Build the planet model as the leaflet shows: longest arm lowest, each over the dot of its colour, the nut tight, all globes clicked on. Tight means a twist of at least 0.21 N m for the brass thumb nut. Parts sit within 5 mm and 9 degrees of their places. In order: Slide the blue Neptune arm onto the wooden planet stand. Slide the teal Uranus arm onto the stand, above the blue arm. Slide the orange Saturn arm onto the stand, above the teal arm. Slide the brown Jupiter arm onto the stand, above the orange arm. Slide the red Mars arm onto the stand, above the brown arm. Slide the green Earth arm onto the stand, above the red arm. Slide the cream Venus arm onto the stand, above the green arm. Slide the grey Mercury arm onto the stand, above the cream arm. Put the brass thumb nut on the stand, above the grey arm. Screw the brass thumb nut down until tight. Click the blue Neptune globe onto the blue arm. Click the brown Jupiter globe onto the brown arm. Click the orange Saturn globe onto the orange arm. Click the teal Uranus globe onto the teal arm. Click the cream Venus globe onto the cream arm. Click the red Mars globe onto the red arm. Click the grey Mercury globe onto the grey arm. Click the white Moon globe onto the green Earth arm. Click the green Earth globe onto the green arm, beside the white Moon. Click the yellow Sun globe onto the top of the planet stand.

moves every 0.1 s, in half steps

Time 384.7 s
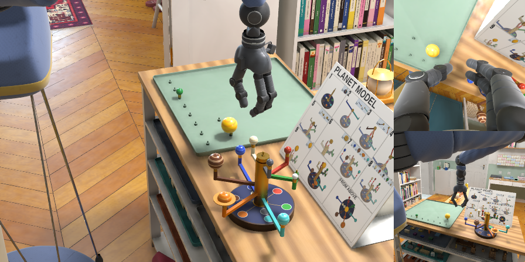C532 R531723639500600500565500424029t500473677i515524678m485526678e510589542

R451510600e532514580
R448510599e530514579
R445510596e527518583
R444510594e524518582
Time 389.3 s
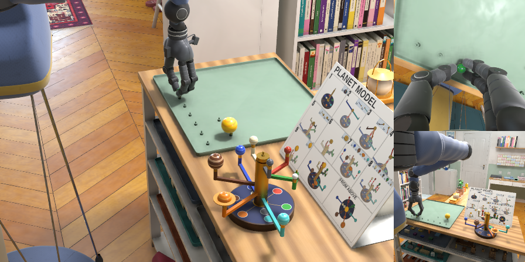C532 R480751714500600500565500424011t500484676i515516678m485518678e519616626

R496476502
R498472501
R498472501
R499474503
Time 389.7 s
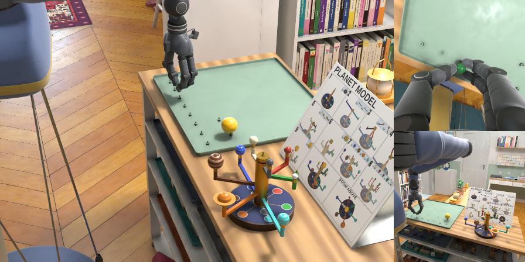C532 R480746714500600500565500424011t500484676i515516678m485518678e519612625

R499484503
hold
hold
R499480498
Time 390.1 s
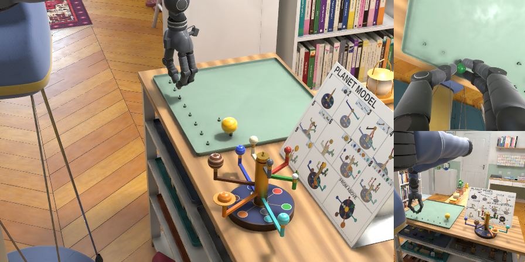C532 R480744714500600500565500424011t500484676i515516678m485518678e519610625

R504458494500502500500
R515438477500512500500
R528428457499522498500
R545436438497536499500
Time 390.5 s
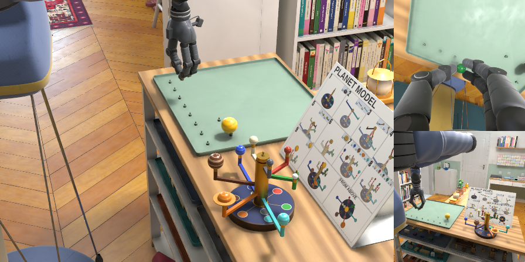C532 R484732709501600500558500419011t500484676i515516678m485518678e520602617

R553452427497546499500
R561468419497550499500
R562480414497552499500e500464409
R564486413497554499500e494452419
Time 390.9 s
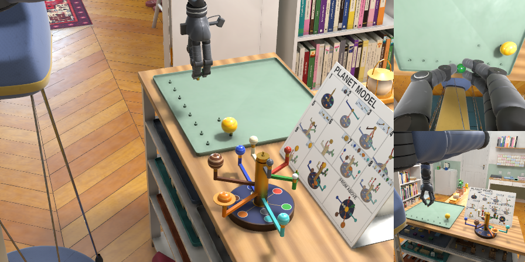C532 R498725691501600499525499403011t500484676i515516678m485518678e521596597

R563486416497554499500e493470417
R561490415498554501500e493494408
R564490413497554499500
R563490411496552500500
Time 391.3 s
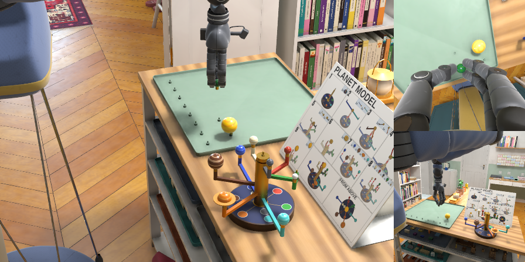C532 R512723673500600498484498401011t500484676i515516678m485518678e519592577

R559490411496552500500
R554490409497552499500
R553490407497554499500e479504412
R549490405497554499500e476500414
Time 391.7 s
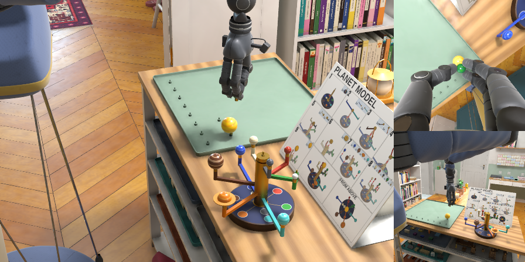C532 R525721652498600496447496415011t500484676i515516678m485518678e515593557

R546488404496552502500
R544488403496552502500e472504420
R541490402497554499500e468480431
R537490397497554499500e465476433
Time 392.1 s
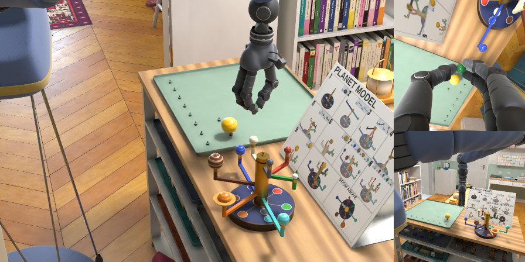C532 R536719631495600496418494444011t500484676i515516678m485518678e509591539

R530488398498552501500e463498425
R530490397498552501500e461512421
R530490397498552501500e460514424
R529490395497554504500e459512429
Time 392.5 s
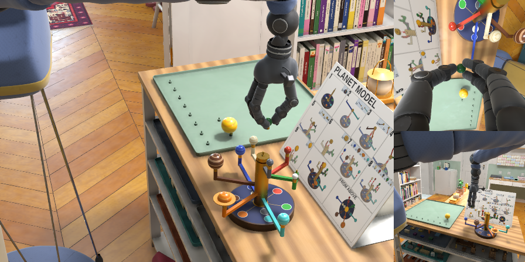C532 R543718608493600498402493480011t500484676i515516678m485518678e500591522

R529488395499554503500e459516433
R528488397498552501500e457514434
R527490396498548501500e461516443
R527492400498540501500e462512450
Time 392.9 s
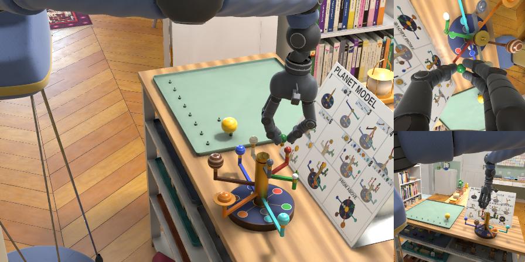C532 R550716585490600501402490519011t500484676i515516678m485518678e491593507

R526490407498528501500
R519490429498514501500
R512492452497506499500
R506494477
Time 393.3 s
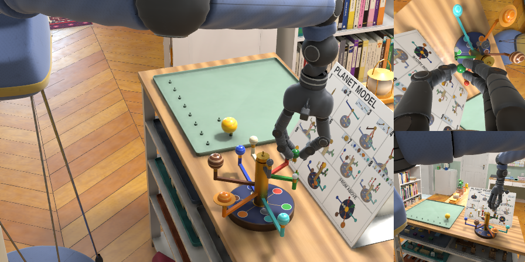C532 R555715568490599502406490533011t500484676i515516678m485518678e485595500

hold
hold
hold
R497506499i500493497m500492497
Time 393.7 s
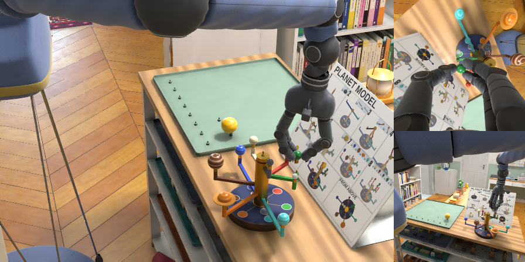C532 R555715567490600501406490533011t500484676i515516678m485518678e485595500

R501516497
R501520497
R498518501
R496514502
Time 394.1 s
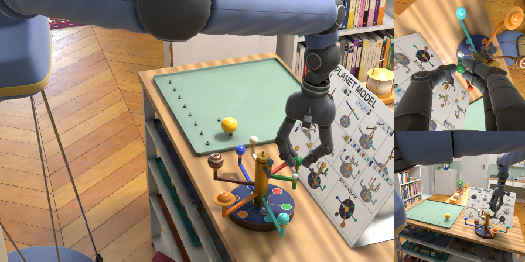C532 R556719567490599501406490533010t500484676i515515678m485518678e485597500

R496510502
hold
hold
hold
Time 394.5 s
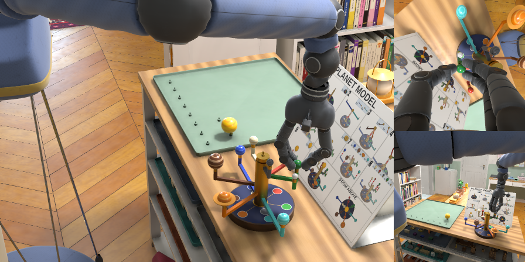C532 R556721567490600501406490533010t500484676i515515678m485518678e486598500

R498504501
R498510501
R496512502
R496514502
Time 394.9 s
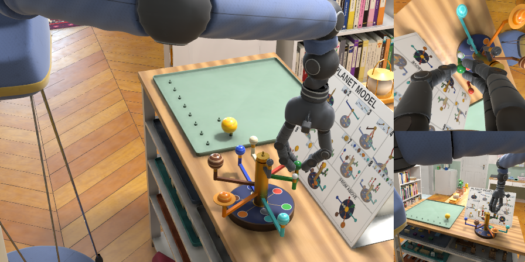C532 R556722567490600501406491533010t500484676i515515677m485517677e486598501

R498514501e504504503
hold
R496512502500500500500i500494498m500494498
hold
R496510502
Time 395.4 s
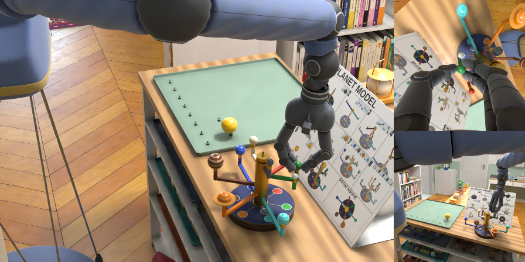C532 R556722567490600502406490533010t500484675i515516677m485518677e486598501

R496498502
R496488502
R496488502
hold
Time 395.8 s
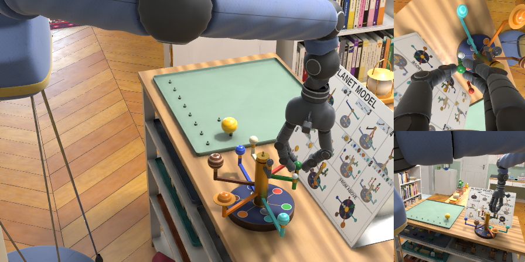C532 R556722567490600501406490533011t500484676i515516677m485518677e486597501

hold
Rt500504498i500497499m500497499
Rt500501500i500501500m500501500
Rt500499500i500503500m500502500
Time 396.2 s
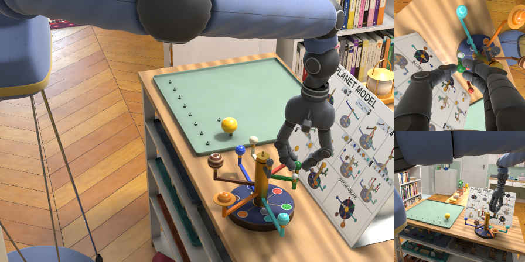C532 R556721567490600501406491533011t500483676i515516677m485518677e485597500

Rt500497500i500504500m500504500
Rt500496500i500505500m500505500
R496498502t500491500i500509500m500509500
Rt500483501i500516501m500516501
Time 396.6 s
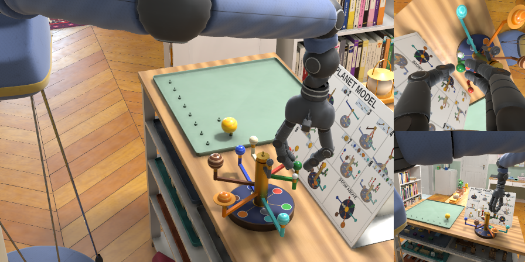C532 R556721567490600502406490533025t500477676i515523677m485525677e486597500

Rt500482501i500517501m500515501
hold
Rt500493500i500507500m500505500
hold
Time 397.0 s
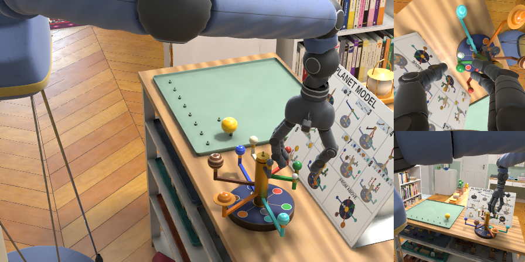C532 R556721567490600502406490533055t500461677i515538678m485538678e485597500

hold
R498488501
R498474501
R497460512
R494452529
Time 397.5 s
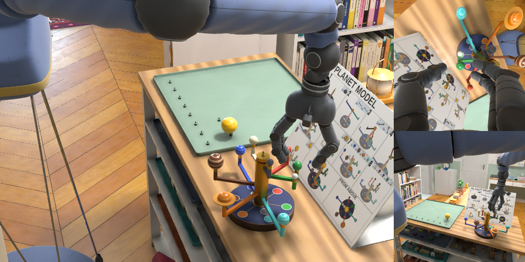C532 R556717567491600502406491533056t500460677i515538678m485538678e485595500

R492462557
R494486588499500498500e534488541
R492508606
R490518612499500498500
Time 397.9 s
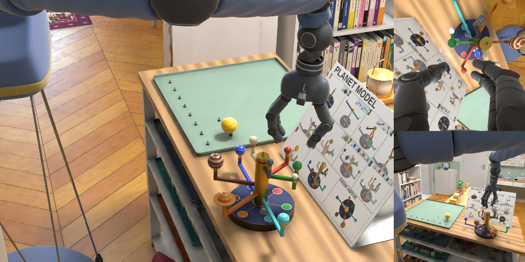C532 R555713584491600501406492533056t500460677i515538678m485538678e491593509

R486522607500500496500
R482522604e541510556
R475524604500500496500
R469526604500500496500
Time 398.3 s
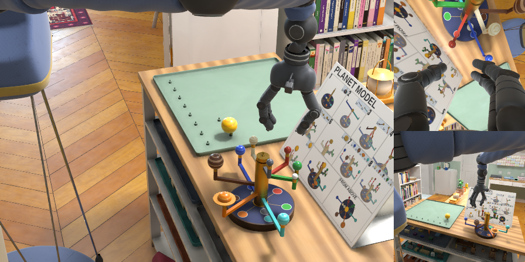C532 R551719607494600500406494533056t500460677i515538678m485538678e501595522

R462526601
R457526599501500497500e534520557
R451526595500500496500e532516556
R445526592500500496500e530520557
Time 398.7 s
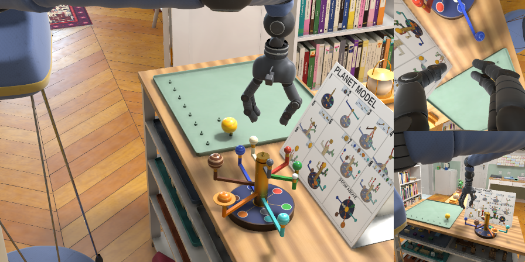C532 R544724626496600500406496533056t500460677i515538678m485538678e509598535

R437524591e529524559
R437524589501500497500e527520560
R435526585500500496500
R437524580
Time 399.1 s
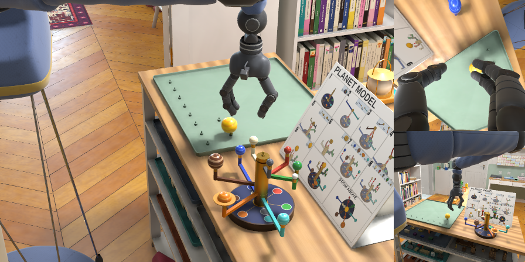C532 R529731647499600499406499533056t500460677i515538678m485538678e515602550

R446518567
R458514552502498499500
R476506529
R488502512
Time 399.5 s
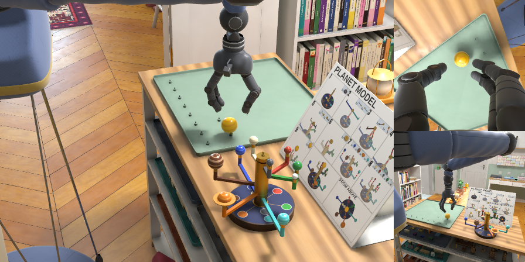C532 R520735658500600499405500532056t500460677i515538678m485538678e518606560

R496498502
hold
hold
R496510500
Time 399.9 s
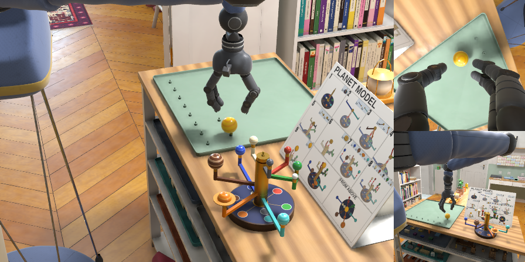C532 R520735658500600500405500532056t500460677i515538678m485538678e518606560

R494526496
R493542495e502526499
R496548495
R495540498
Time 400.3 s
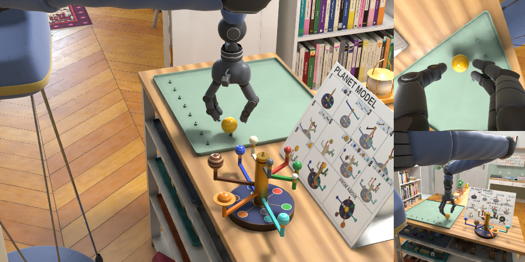C532 R519742657500600500405500532056t500460677i515538678m485538678e518611560

R496528500
R496510502
R496502502
hold
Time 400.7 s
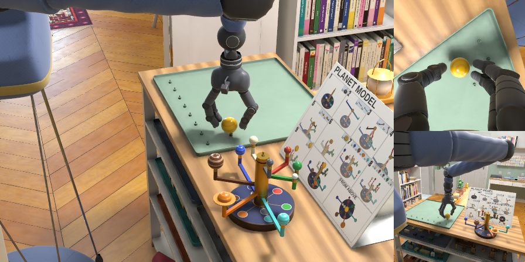C532 R519747657500600500405500532056t500460677i515538678m485538678e519614560

hold
Rt500505500i500495500m500495500
hold
Rt500505500i500495500m500495500
Rt500506500i500495500m500495500
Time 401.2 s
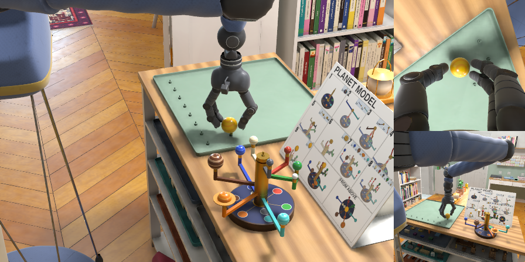C532 R519747657500600500405500532047t500465677i515534678m485534678e519614560

Rt500506500i500495500m500495500
Rt500506500i500495500m500495500
Rt500501500i500499500m500499500
Rt500504498i500498499m500497499
Rt500508497i500495498m500494498
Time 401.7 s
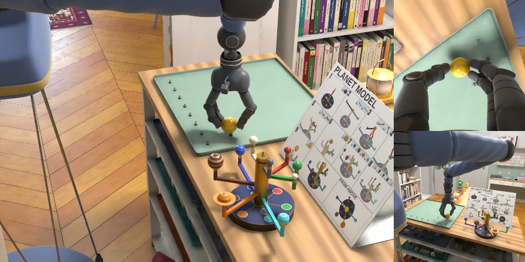C532 R519747657500600500405500532041t500468677i515531678m485531679e519614560

Rt500511497i500492498m500492498
R498494501
R498488501
R496480502m500492498
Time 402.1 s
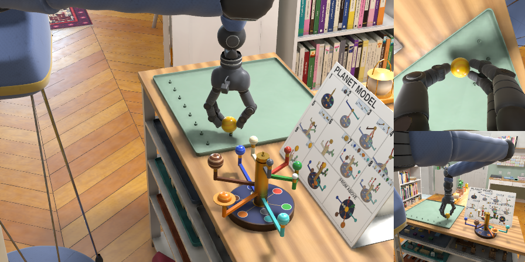C532 R519747657500600500405500532038t500470676i515530678m485530678e519613560

R496472502
R498468501
R498470501
R498480501
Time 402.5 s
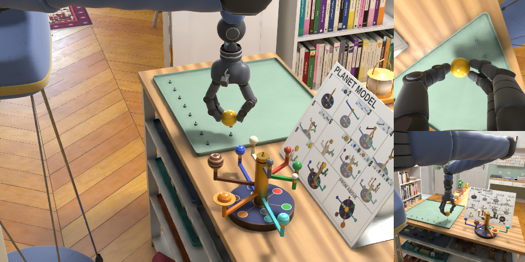C532 R519741657500600500405500532038t500470676i515530678m485530678e518610559

R499490503
hold
hold
hold
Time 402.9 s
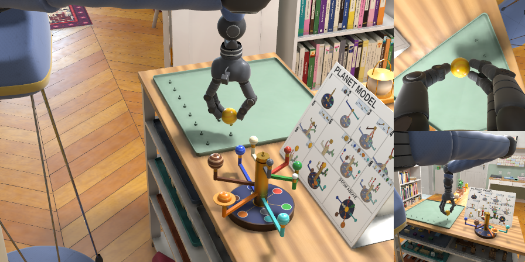C532 R519740657500600500405500532038t500470676i515530678m485530678e518609559

R497480499e497486495
R496458497e495472489
R496432491499502503500e491458487
R495416480495500504500
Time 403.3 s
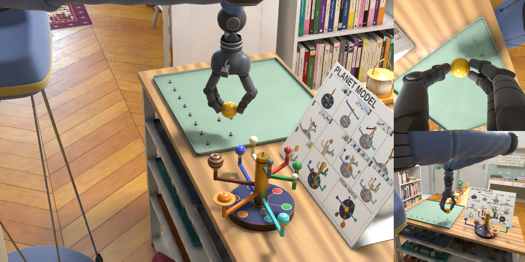C532 R519732655499600500406499533038t500470676i515530678m485530678e517603557

R496412460495500507500
R492420439495500507500e474446446
R489436419495500507500e465426442
R489452405493500508500e462436436
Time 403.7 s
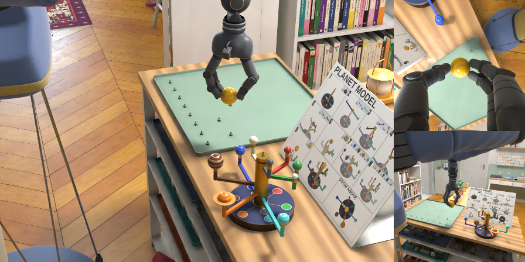C532 R518716643495600496406497533038t500470676i515530678m485530678e511589546

R494466401493500508500e462466427
R499474398494500510500e461488421
R507478396494500510500e459472435
R516478396493500508500e458456447
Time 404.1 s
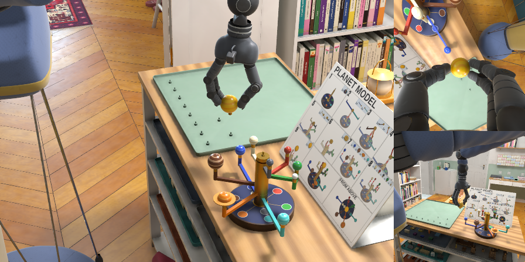C532 R518710620489599493406492533038t500470676i515530678m485530678e502582530

R525476401492500506500e463464456
R530476403492500506500e466484454
R538476404493500508500e471494459
R542478404493500508500e476498465
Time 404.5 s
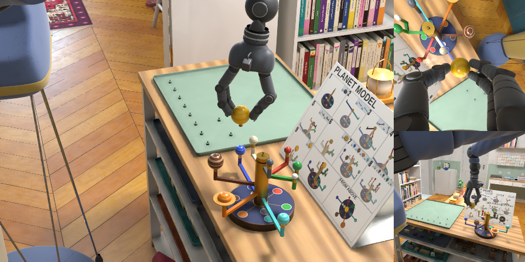C532 R525705599484598489406489533038t500470676i515530678m485530678e494577520

R542480408492500506500e481494474
R541480420493500504500e484494481
R532484438e489498486
R522486458
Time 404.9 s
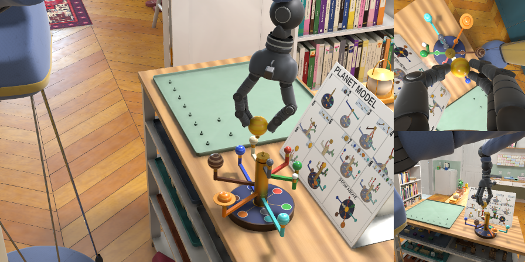C532 R534702581481597486407486534038t500470676i515530678m485530678e490575514

R510492480
hold
R499498503498500501500
R497496504
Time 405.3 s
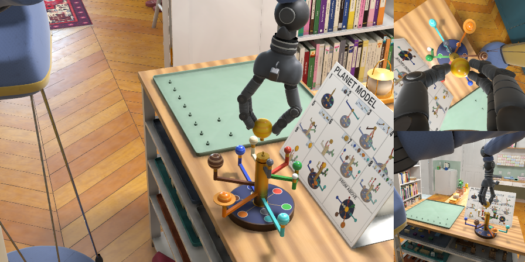C532 R535701578480597485407486534038t500470676i515530678m485530678e489575513

hold
hold
hold
R499502489
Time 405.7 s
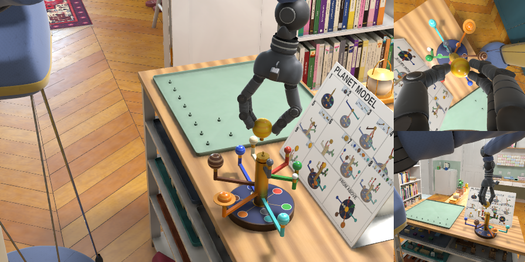C532 R535701578480597485407486534038t500470676i515530678m485530678e489575513

R501510479
R502518477
R500520482
R498518492
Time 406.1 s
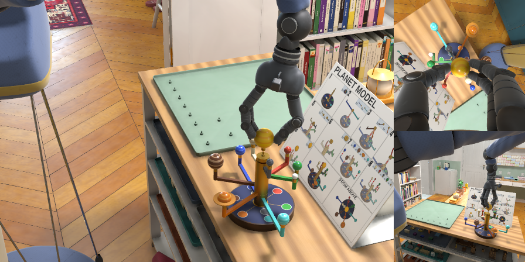C532 R536706573480597485407486534038t500470676i515530678m485530678e489578511

R497514499
R497506504
hold
hold
hold
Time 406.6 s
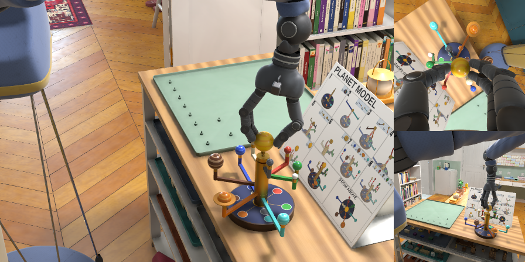C532 R536708573480597485407486534038t500470676i515530678m485530678e489579511

R498502501t500512497i500491498m500490498
R498508501m500490497
R496512502t500513496i500490497m500489497
R496514502
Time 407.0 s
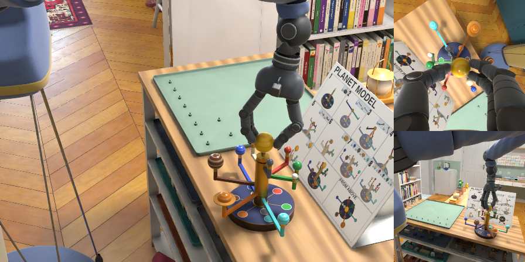C532 R536709573480597485407486534038t500470676i515530677m485530678e489579511

R496514502
hold
hold
R496500502e497496499
R496488502
